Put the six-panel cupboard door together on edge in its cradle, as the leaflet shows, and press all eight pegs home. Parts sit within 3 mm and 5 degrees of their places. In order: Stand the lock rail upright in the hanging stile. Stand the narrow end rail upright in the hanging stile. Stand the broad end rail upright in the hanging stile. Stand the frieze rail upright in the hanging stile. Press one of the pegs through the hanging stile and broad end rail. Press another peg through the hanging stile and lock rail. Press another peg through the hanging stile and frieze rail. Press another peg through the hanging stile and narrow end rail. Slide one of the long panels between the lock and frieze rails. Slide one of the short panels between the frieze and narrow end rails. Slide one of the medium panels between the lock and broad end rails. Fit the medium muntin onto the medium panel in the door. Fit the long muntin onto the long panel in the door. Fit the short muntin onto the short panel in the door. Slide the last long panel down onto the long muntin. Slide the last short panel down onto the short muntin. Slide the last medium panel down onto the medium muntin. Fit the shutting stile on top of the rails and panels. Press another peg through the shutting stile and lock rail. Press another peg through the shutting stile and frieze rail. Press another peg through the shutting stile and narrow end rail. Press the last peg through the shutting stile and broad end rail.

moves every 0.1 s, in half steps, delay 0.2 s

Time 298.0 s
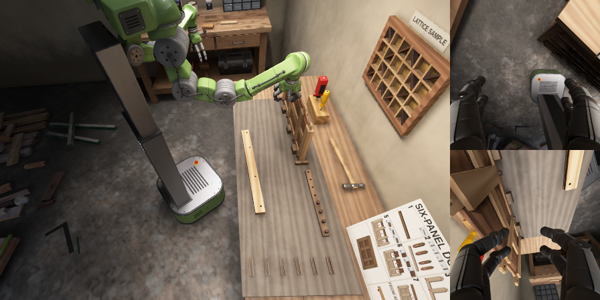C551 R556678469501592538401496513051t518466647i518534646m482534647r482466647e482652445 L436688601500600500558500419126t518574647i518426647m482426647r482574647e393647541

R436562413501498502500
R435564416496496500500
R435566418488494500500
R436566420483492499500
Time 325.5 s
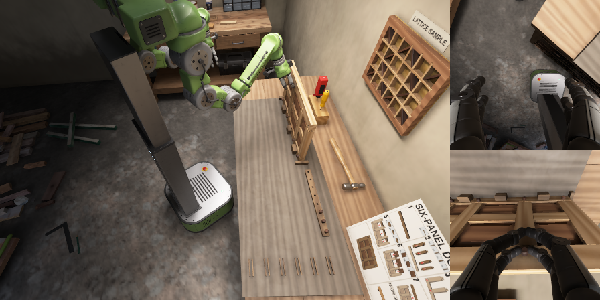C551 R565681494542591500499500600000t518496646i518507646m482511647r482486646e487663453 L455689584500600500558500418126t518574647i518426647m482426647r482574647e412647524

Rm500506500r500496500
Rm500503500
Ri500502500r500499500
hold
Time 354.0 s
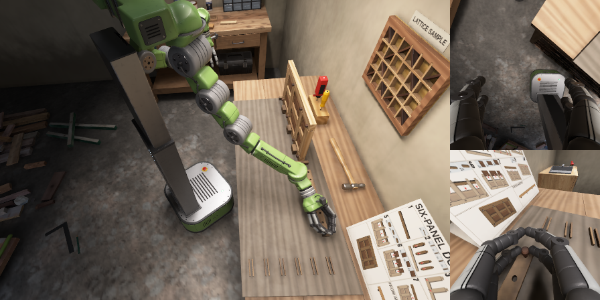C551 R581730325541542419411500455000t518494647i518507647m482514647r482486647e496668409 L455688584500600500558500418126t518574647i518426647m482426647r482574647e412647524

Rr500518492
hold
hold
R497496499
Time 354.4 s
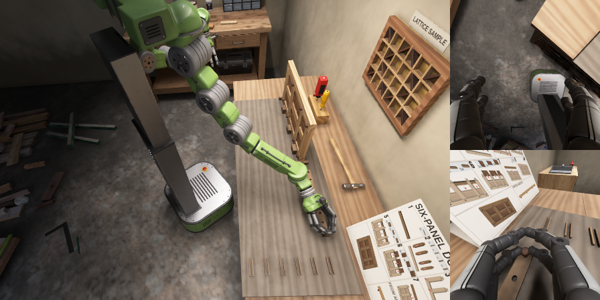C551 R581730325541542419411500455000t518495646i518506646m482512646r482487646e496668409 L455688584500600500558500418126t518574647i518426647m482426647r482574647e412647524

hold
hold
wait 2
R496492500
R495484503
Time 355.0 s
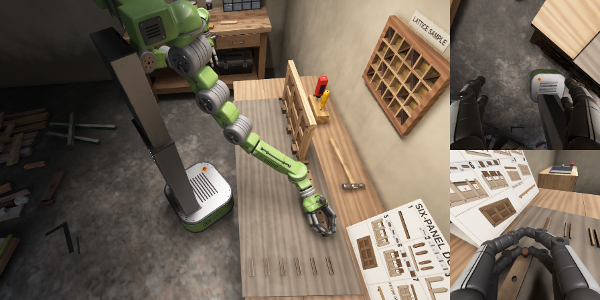C551 R581730325541542419411500455000t518495646i518506646m482512646r482487646e496668409 L455688584500600500558500418126t518574647i518426647m482426647r482574647e412647524

R492472514
R485462533499502498500
R474462564501502497500
R468466591505504497500
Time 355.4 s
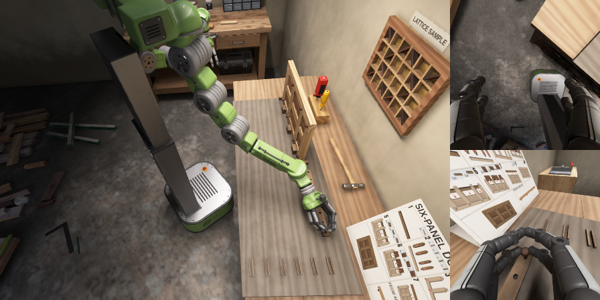C551 R580726327541542419411500455000t518495646i518506646m482512646r482487646e493670411 L455688584500600500558500418126t518574647i518426647m482426647r482574647e412647524

R462470609515510490500
R461470614524518485500
R462472616532524480500
R465474617539528476500
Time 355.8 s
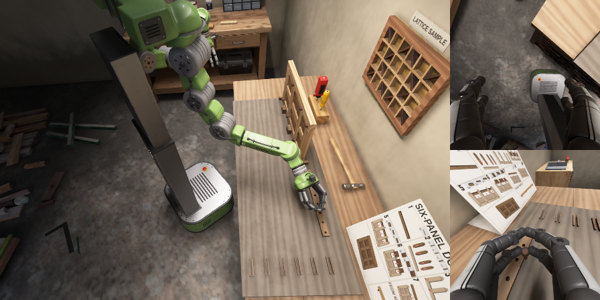C551 R573719348539547421409509460000t518495646i518506646m482512646r482487646e479675422 L455688584500600500558500418126t518574647i518426647m482426647r482574647e412647525

R466476618539532476500
R468476619539532476500
R470474618537532477500
R470474618536534478500
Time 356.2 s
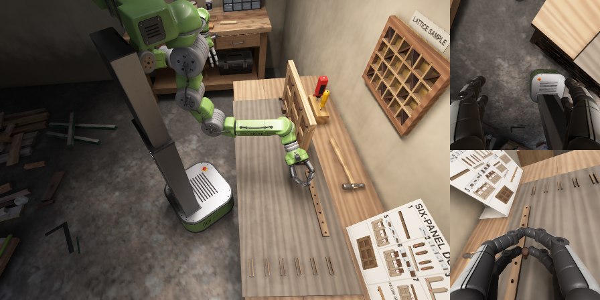C551 R566714371533560427406530482000t518495646i518506646m482512646r482487646e469675428 L455688584500600500558500418126t518574647i518426647m482426647r482574647e412647524

R471474620536534478500
R474474620537534479500
R478474620535534480500
R479474622534532479500
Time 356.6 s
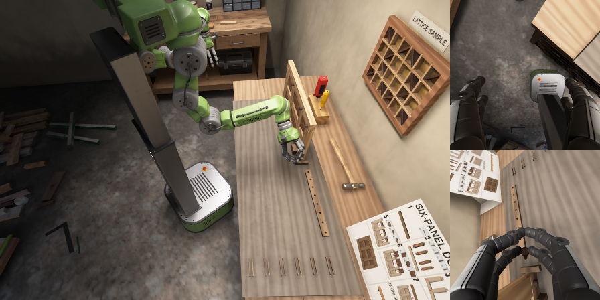C551 R559709401529574439414548518000t518495646i518506646m482512646r482487646e465674430 L455688584500600500558500418126t518574647i518426647m482426647r482574647e412647524

R481474620534532479500
R483474619533532481500
R484472621534532483500
R487472622534532483500
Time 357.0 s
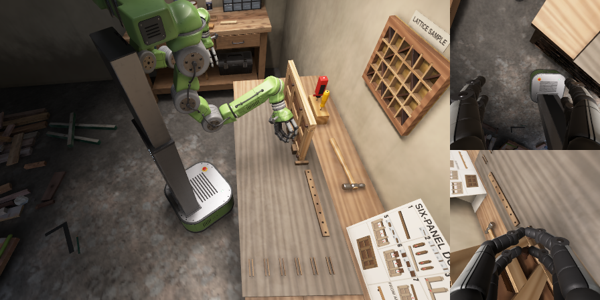C551 R555703428529583452431553549000t518495646i518506646m482512646r482487646e466673432 L455688584500600500558500418126t518574647i518426647m482426647r482574647e412647524

R488474621533532481500
R488472621533532481500
R491470621536532482500
R494472622537530484500
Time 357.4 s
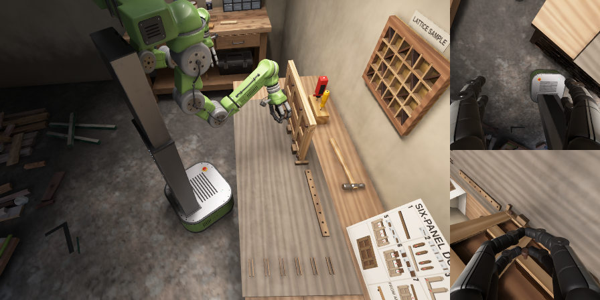C551 R552698455532589466452546575000t518495646i518506646m482512646r482487646e471671437 L455688584500600500558500418126t518574647i518426647m482426647r482574647e412647524

R494472622535530485500
R494472622536530487500
R497472623538528486500
R498470621536528487500
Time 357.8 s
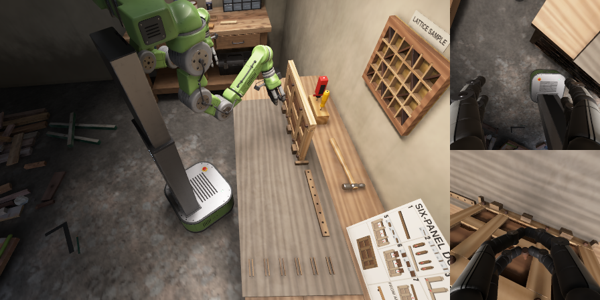C551 R551692482537591481476529593000t518495646i518506646m482512646r482487646e476670446 L455688584500600500558500418126t518574647i518426647m482426647r482574647e412647524

R501470622533524489500
R503470621526518493500
R505472617518512496500
R507474609
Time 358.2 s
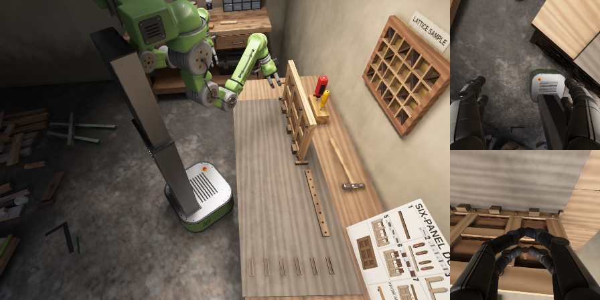C551 R551686510543590496496506600000t518495646i518506646m482512646r482487646e481668458 L455688584500600500558500418126t518574647i518426647m482426647r482574647e412647524

R506480581
R504486552
R503492524
hold
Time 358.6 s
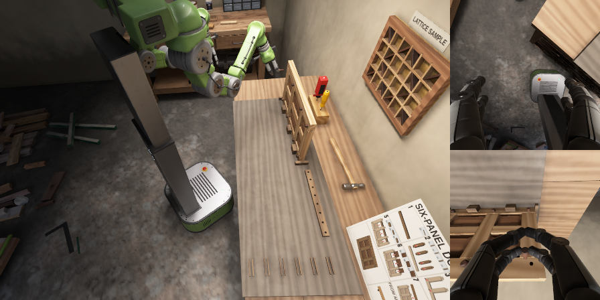C551 R552681531543590499500501600000t518495646i518506646m482512646r482487646e487660472 L455689585500600500558500418126t518574647i518426647m482426647r482574647e412647524

hold
hold
hold
hold
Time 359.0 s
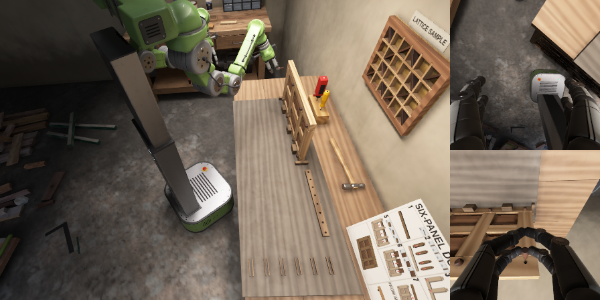C551 R552681533544590500499501600000t518495646i518506646m482512646r482487646e487658475 L455688584500600500558500418126t518574647i518426647m482426647r482574647e411647524

R501498497
R502500496
hold
hold
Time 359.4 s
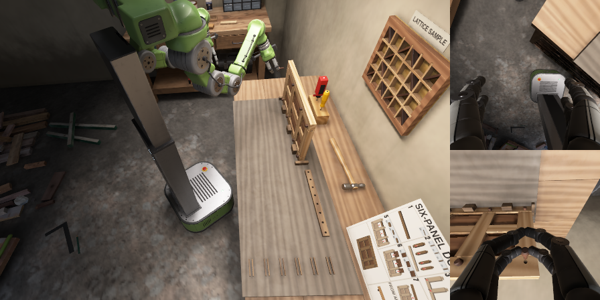C551 R553681533544590500499501600000t518495646i518506646m482512646r482487646e487658475 L455689585500600500558500418126t518574647i518426647m482426647r482574647e412647524

hold
R506498499
R515498498
R522498498
R524500497
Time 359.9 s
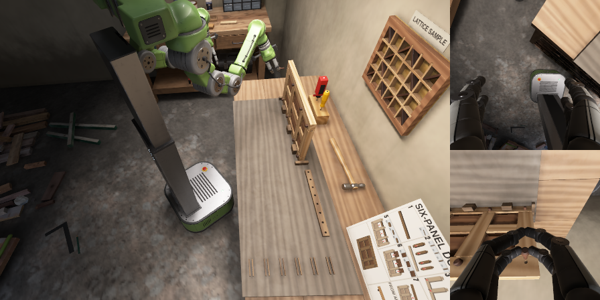C551 R553681533544590500499500600000t518495646i518506646m482512646r482487646e488658475 L455688584500600500558500418126t518574647i518426647m482426647r482574647e412647524

R524500497
R522496498502500499500
R522498498
R524498497
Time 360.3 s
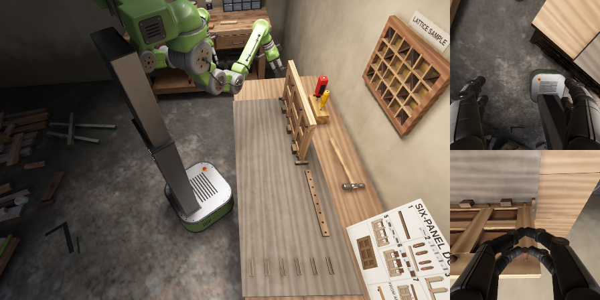C551 R559681533544590500500501600000t518495646i518506646m482512646r482487646e491657475 L455689585500600500558500418126t518574647i518426647m482426647r482574647e412647524

R527498497
R527498497
R522498498
R517500497
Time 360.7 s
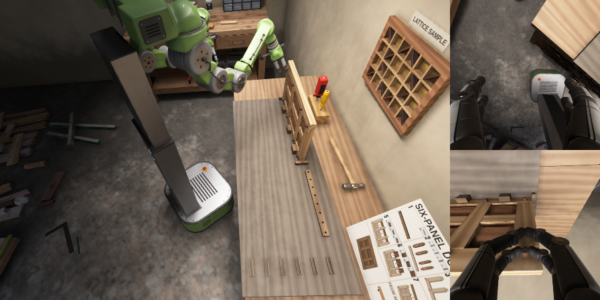C551 R564681533544590500500500600000t518495646i518506646m482512646r482487646e494655476 L455688584500600500558500418126t518574647i518426647m482426647r482574647e411647524

R510498496
hold
R496498498
R488500496
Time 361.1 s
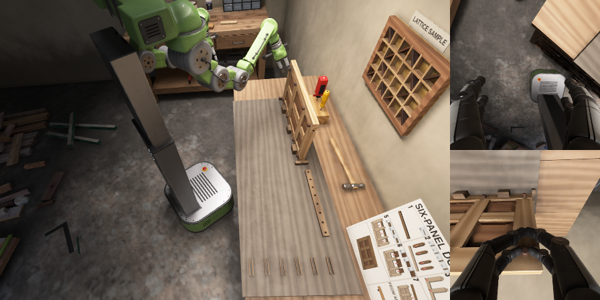C551 R568681533544590500500500600000t518495646i518506646m482512645r482487646e496653477 L455688584500600500558500418126t518574647i518426647m482426647r482574647e411647524

R483500496
R482498497i500482491
R486498497t500506496i500489494m500488495r500513495
R493498497t500495499i500502499m500498499r500503499
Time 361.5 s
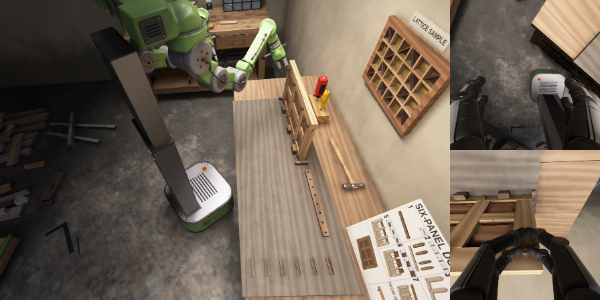C551 R566681533544590500500500600000t518495646i518506646m482512645r482487646e494655476 L455689585500600500558500418126t518574647i518426647m482426647r482574647e412647524

Rt500488501i500511501m500505501r500496501
Rt500489501i500512501m500505501r500495500
Rt500492501m500505501r500495500
Rr500497500
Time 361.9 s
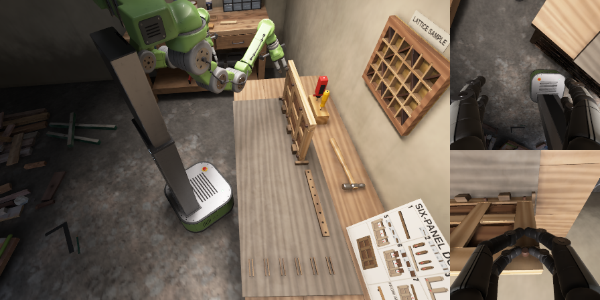C551 R564681533544590500500500600002t518490645i518508645m482514646r482486646e494655476 L455688584500600500558500418126t518574647i518426647m482426647r482574647e412647524

Rm500501500r500499500
hold
hold
hold
hold
